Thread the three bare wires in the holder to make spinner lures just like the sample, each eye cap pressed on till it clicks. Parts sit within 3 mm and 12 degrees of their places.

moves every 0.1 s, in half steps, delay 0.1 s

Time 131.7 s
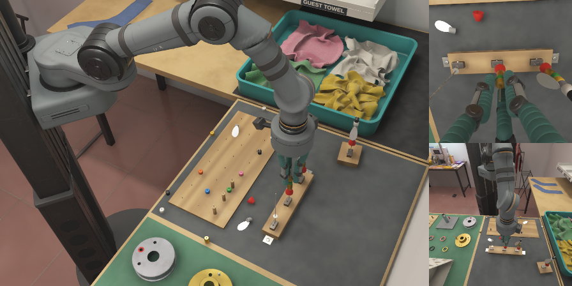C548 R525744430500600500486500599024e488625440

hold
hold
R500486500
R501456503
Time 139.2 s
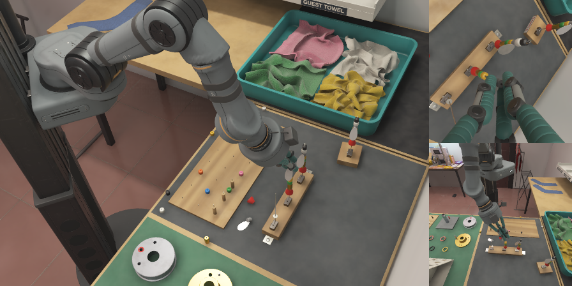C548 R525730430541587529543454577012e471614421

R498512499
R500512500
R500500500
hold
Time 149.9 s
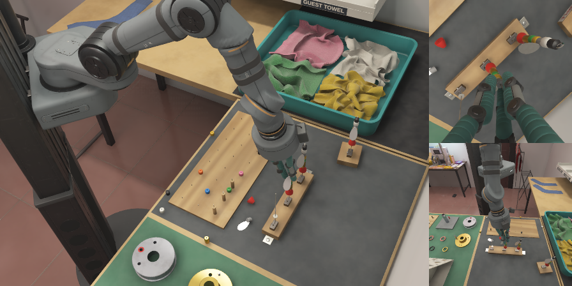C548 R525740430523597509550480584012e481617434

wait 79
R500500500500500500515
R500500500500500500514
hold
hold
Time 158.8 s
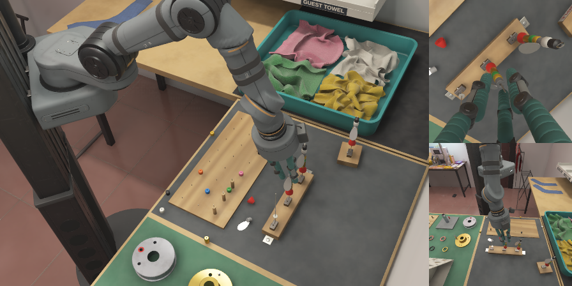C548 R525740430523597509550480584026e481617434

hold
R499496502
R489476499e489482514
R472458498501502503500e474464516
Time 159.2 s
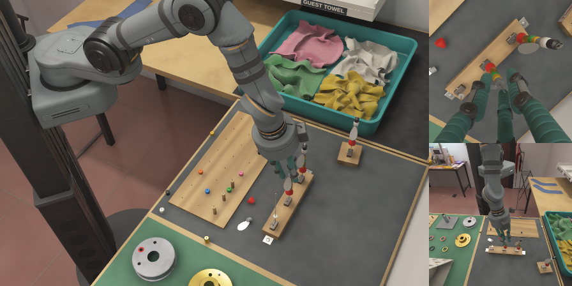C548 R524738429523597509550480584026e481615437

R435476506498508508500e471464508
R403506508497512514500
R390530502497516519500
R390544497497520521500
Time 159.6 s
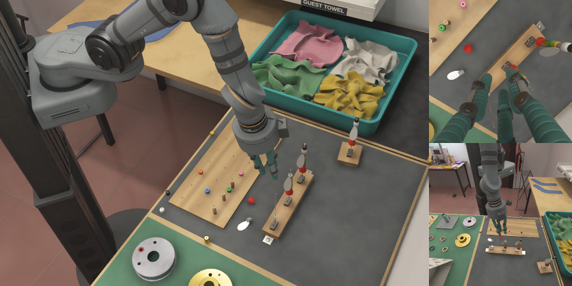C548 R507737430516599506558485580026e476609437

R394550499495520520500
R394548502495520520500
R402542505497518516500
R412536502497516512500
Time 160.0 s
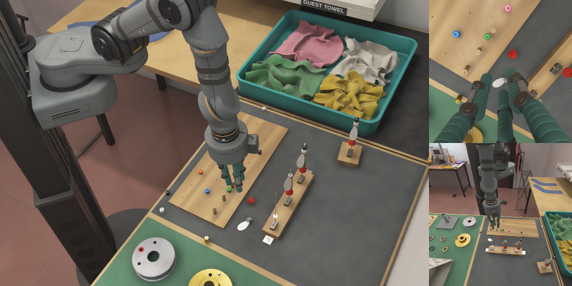C548 R486746429505600502570495571026e473614435

R420534499496516509500
R424532501496514507500
R421532506497516505500
R419534507499516502500
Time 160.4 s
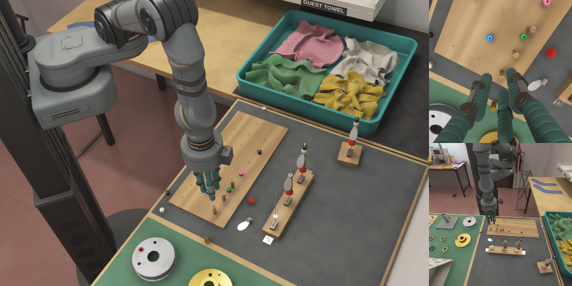C548 R469753429501600500578499563026e463621437

R409536509499518502500
R403536508499518502500
R400536504499516502500
R402538501499514502500
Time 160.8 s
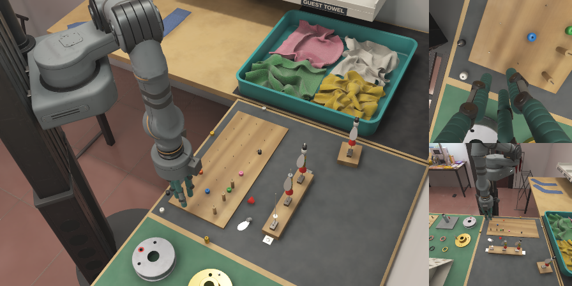C548 R448761431501600500585499552026e444629439

R424536501499510502500
R453530500499506502500
R480518499
R494506499
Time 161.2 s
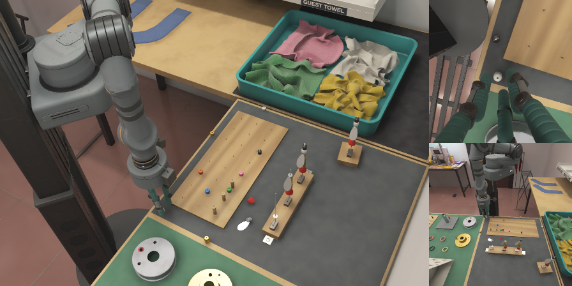C548 R437767430501600500588499548026e434635439

R500500500
hold
hold
R500512500
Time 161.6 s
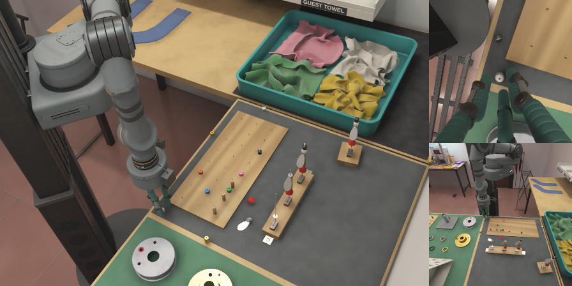C548 R437767430501600500588499548026e434635439

R498524499
R498526499
R498520499
R500512500
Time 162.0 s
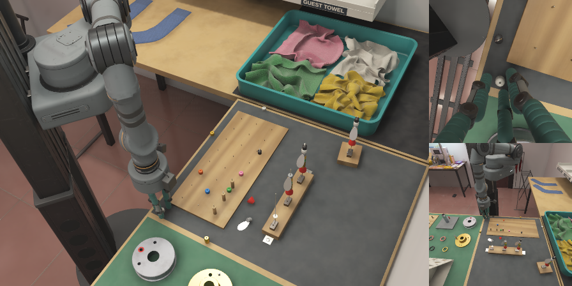C548 R436772430500600500588499548026e434640439

hold
hold
R500500500500500500481
hold
R500500500
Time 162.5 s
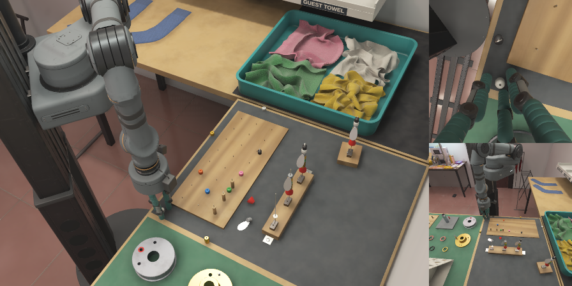C548 R437773430501600500588499548024e434640439

hold
hold
hold
hold
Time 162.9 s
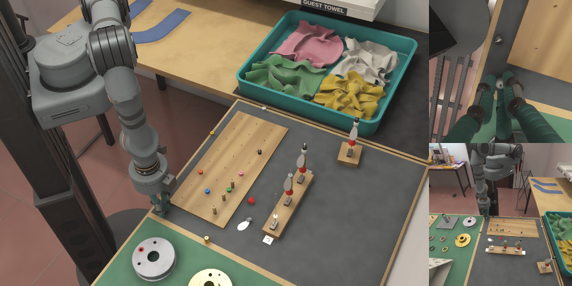C548 R437773430501600500588499548013e434640439

hold
hold
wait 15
R503492499
R510468498
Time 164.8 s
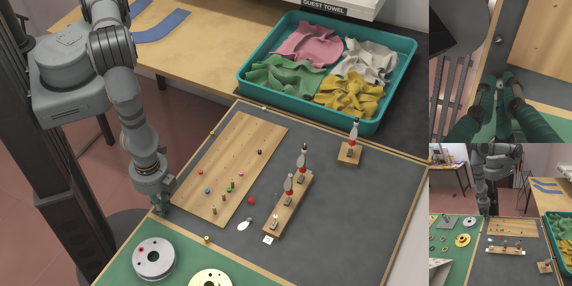C548 R437773430501600500588499548012e434640439

R526446497
R559438498
R589442499502500501500
R604448497
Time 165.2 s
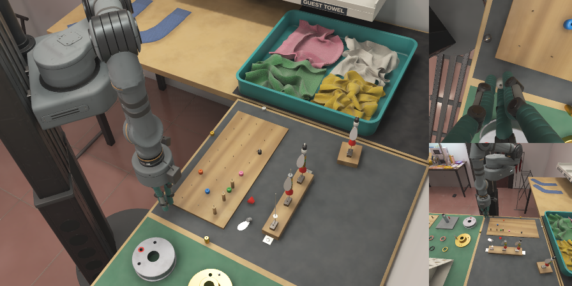C548 R446761430500600499588500548012e445627439

R603454495
R591462496
R580468497
R574472498
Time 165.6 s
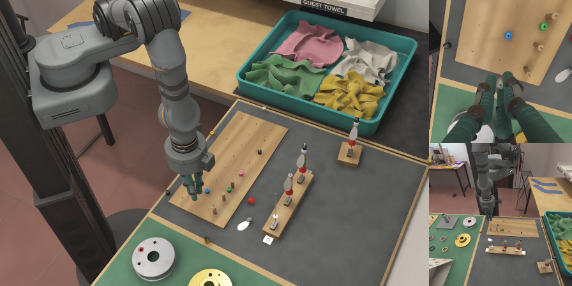C548 R466752429499600500588501548012e464619437

R556480499
R534488499
R521490499
R520490501
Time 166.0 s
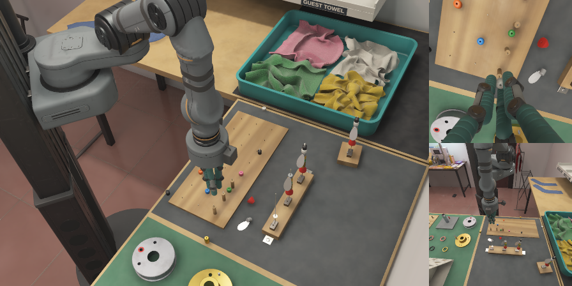C548 R477748429500600500588500548012e471615436

R522492500
R521492499
R521492499
R521492499
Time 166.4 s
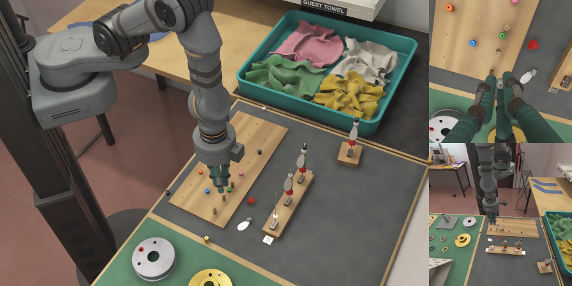C548 R481746429500600500588500548012e475613435

R521492497
R522490495
R534484499
R567470504
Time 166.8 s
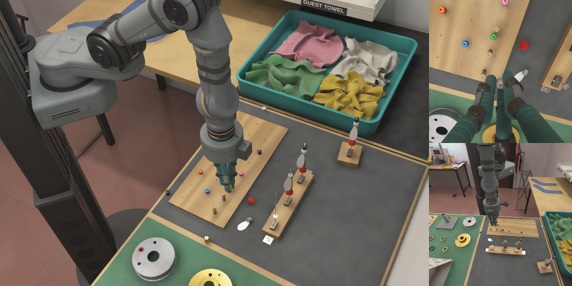C548 R486744429500600500588500548012e478611434

R600456504e499488533
R617450502e491502540
R643438499e492512543
R676424499e507522550
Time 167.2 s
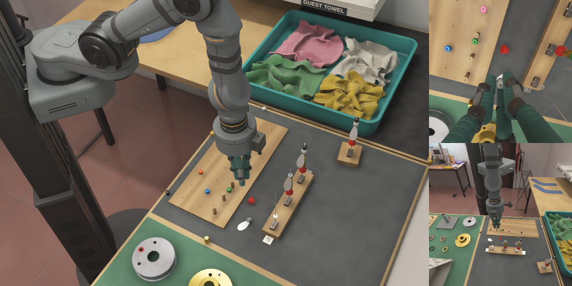C548 R495740430505600498588497548012e480609436

R709418500e518536554
R729422501e529548554
R741424500e535556555
R741424500e535556555
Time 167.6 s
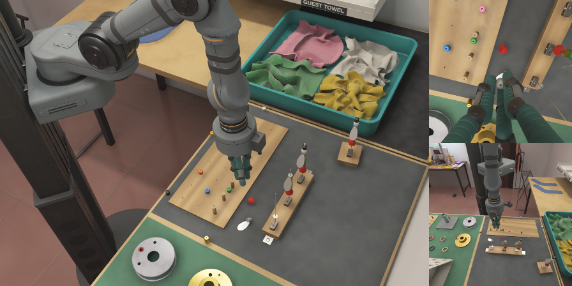C548 R495740430505600498588497548012e480609436

Re535556555
Re535556555
Re535556555
R500500500500500500500
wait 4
R498490499489500504500
R499478497479498507500
R505466498478496509500
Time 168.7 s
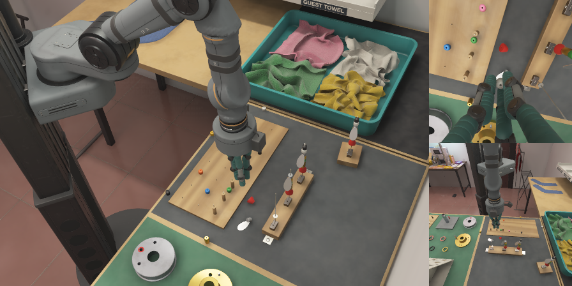C548 R494739429503600493588500548012e480607441

R509460500482496509500
R520458501489494508500
R536458500497492505500
R555466500505492504500
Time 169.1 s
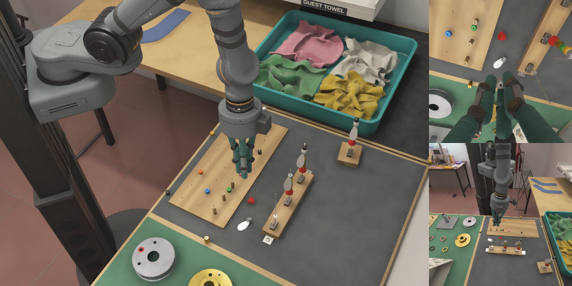C548 R498730429499598482585510551012e479601449

R572478502513492504500
R581490504519490503500
R581498504520488496500
R572506499516490494500
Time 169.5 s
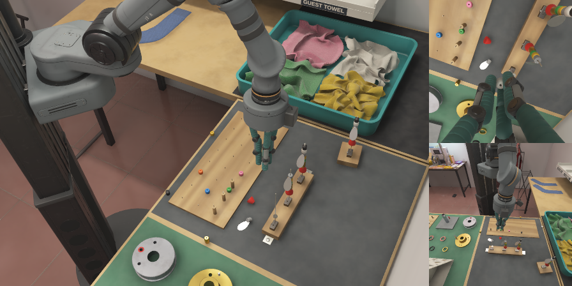C548 R513726430496600492582508557012e482606446

R558514499512492495500
R543520499507494495500
R524520496504496495500
R509516495
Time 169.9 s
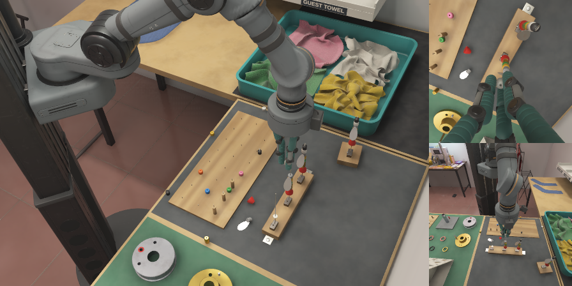C548 R525729430499600500579501562012e486613443

R502508496
hold
hold
hold
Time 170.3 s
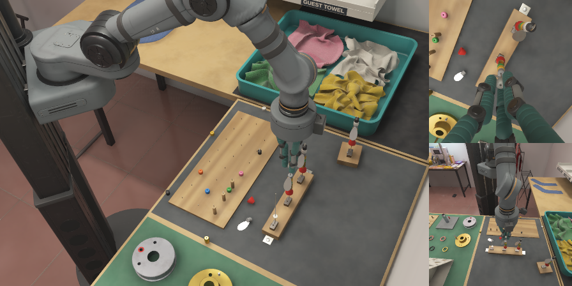C548 R525730430500600500579500562012e486614443

R500504500
R499510502
R501512503
R501512503
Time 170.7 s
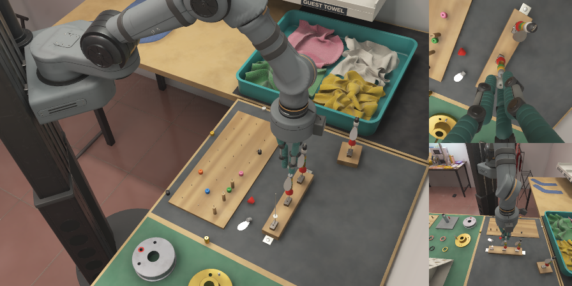C548 R525732430500600500579500562012e487615443

R500512500
R500500500
hold
hold
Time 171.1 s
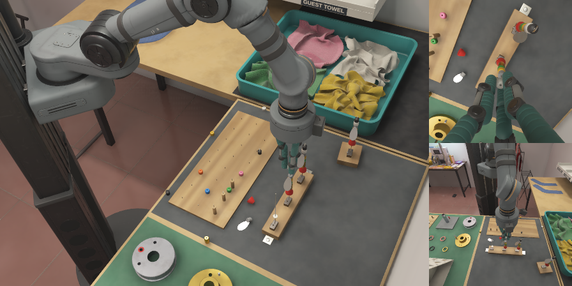C548 R525732430500600500579500562012e487615443

hold
hold
hold
hold
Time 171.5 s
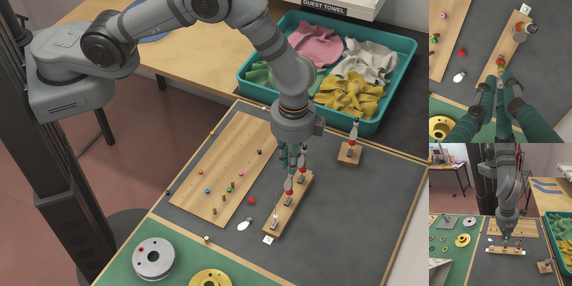C548 R525732430500600500579500562012e487615443

R501502498
hold
R502504496
hold
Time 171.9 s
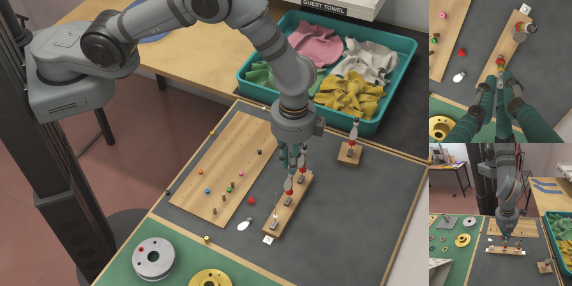C548 R525732430500600500579500562012e487615443

hold
hold
hold
R498500499
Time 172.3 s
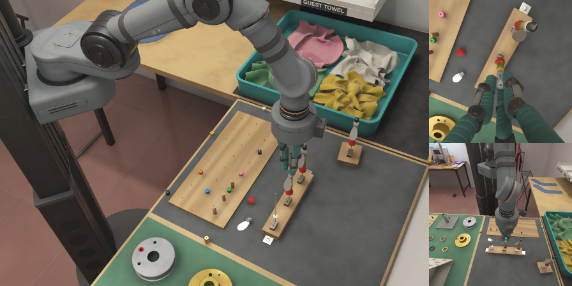C548 R525733430500600500579500562012e487615442

R500506500
R501510498
R503512499
R500508500
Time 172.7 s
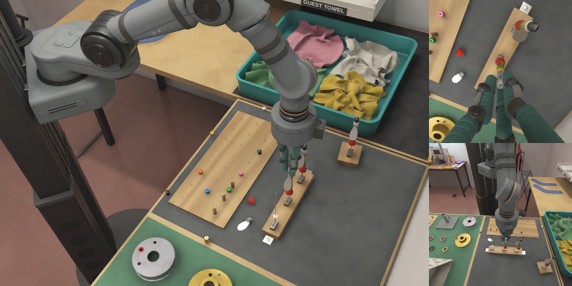C548 R526734430500600500579500562012e488617442

R500504500
hold
hold
R502508501
R502516501
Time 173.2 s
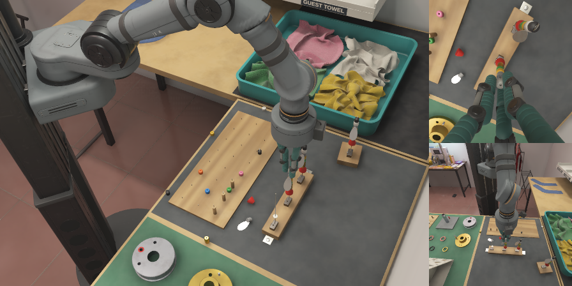C548 R526735430500600500579500562012e488617442

R500516500
R500510500
hold
R499502502
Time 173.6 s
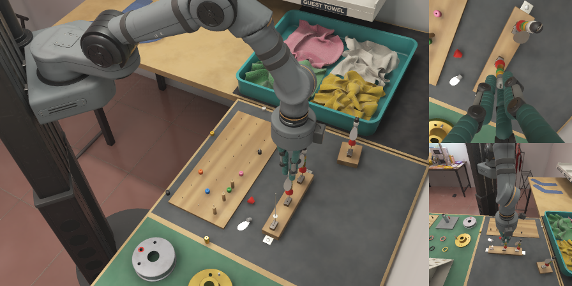C548 R526738430500600500579500562012e489619442

hold
R500500500
hold
hold
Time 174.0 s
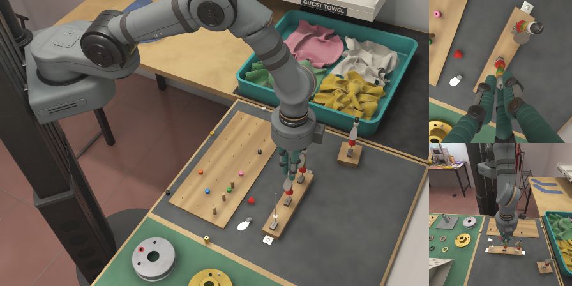C548 R525738430500600500579500562012e489619442

hold
hold
R500500500500500500514
R500500500500500500512
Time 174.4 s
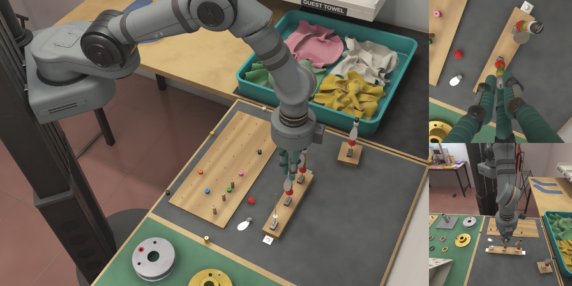C548 R525738430500600500579500562014e489619442

hold
hold
R500496500
R502474501
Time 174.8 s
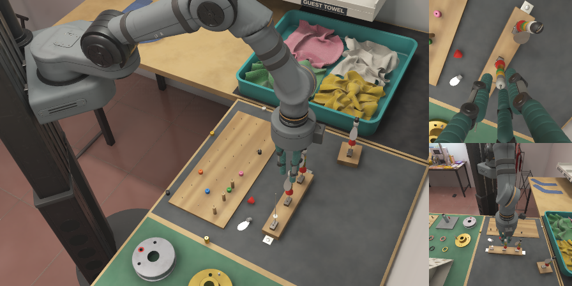C548 R526738430500600500579500562024e489619442

R500448504
R490440529500494500500
R480452555499486502500
R476500577499476502500
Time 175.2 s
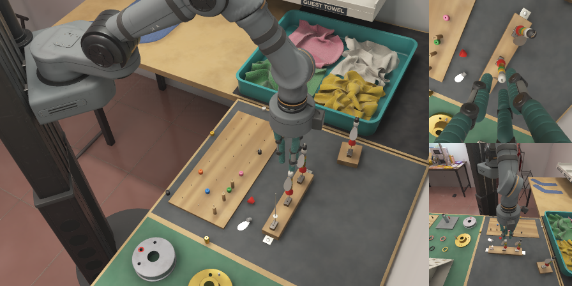C548 R524727435501600500575500566024e485609447

R473552587501466503500
R472582589501458503500
R473584587500454500500
R467580591501454498500
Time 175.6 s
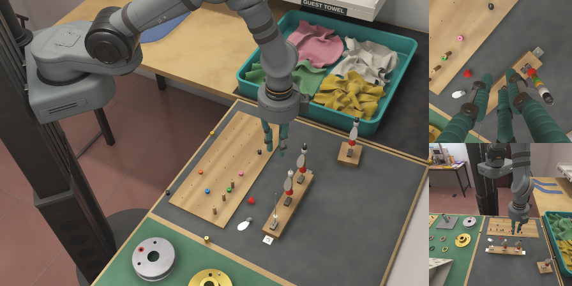C548 R518741454500600500553501585024e491615458

R463576593501454498500
R466572583500460500500
R472568571502468501500
R482556551502480501500
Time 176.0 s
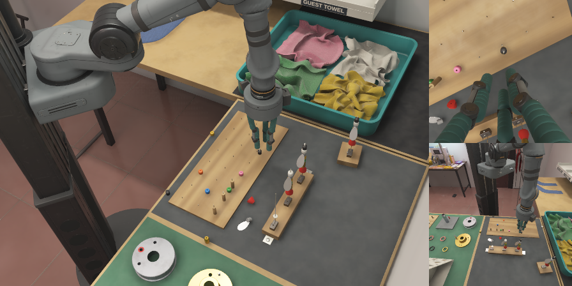C548 R510757472500600500525500597024e497626472

R490542529500490500500
R497522514500496500500
hold
hold
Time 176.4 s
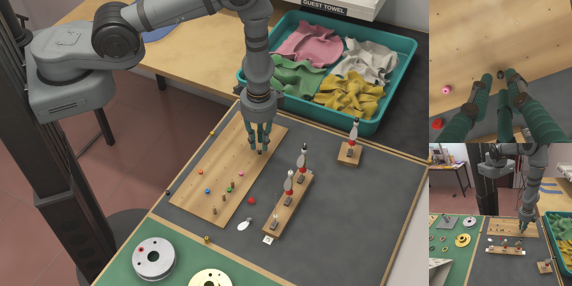C548 R509763477499600500520500598024e499631476

hold
hold
hold
R499520497
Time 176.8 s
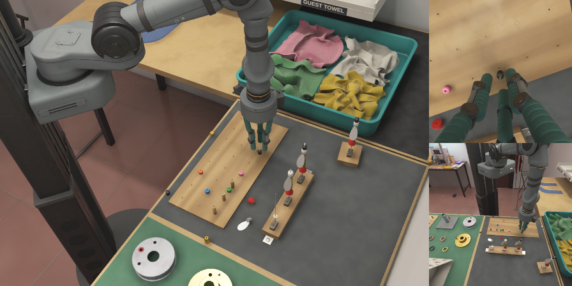C548 R509763477500600500520500598024e499631476

R500538496
R502538496
R501526498e497526496
R498514499
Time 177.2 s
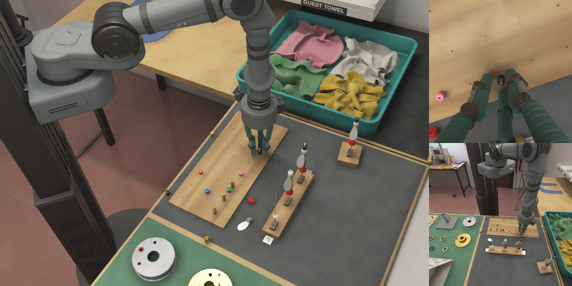C548 R509770476499600500521500598024e500638475

hold
hold
hold
R502500501500500500476
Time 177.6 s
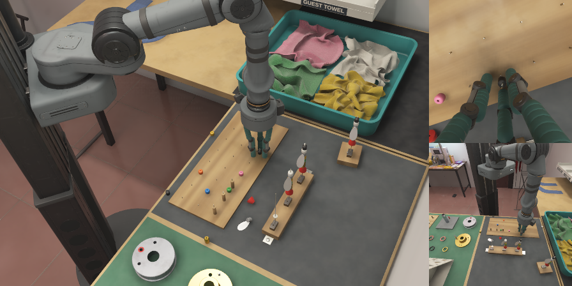C548 R509771476499600500521500598024e500638475

hold
hold
hold
hold
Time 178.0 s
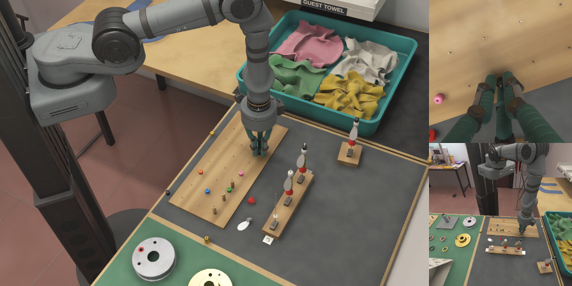C548 R509771476500600500521500598011e500638475

hold
hold
hold
R499496497
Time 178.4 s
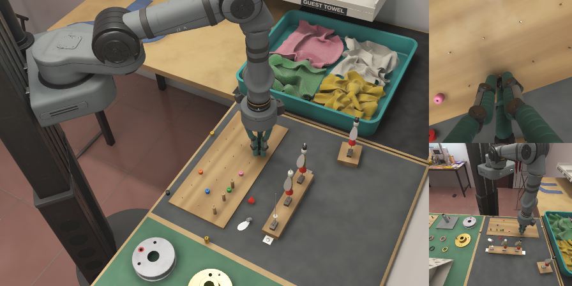C548 R509771476500600500521500598011e500638475

R502468487500506500500
R507438472500514500500
R521418443500528500500
R531414419500544500500
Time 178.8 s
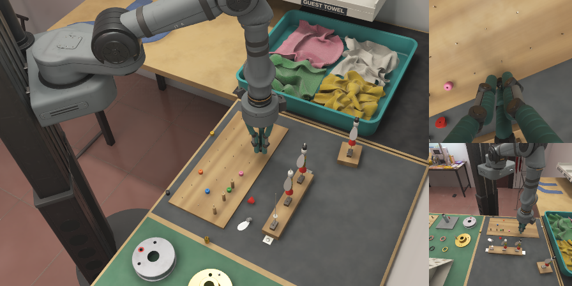C548 R511759470500600500531500595010e497628469

R535412406499554502500
R532414402499560502500
R529414399500562500500
R529418399500560500500
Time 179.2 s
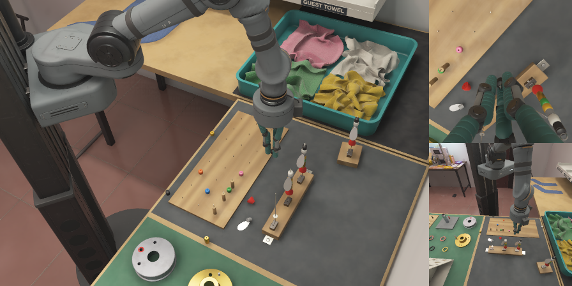C548 R518740449500600500568499573010e489615454

R533424400499552502500
R536434408499542502500
R525472434498528499500
R514510462498514499500
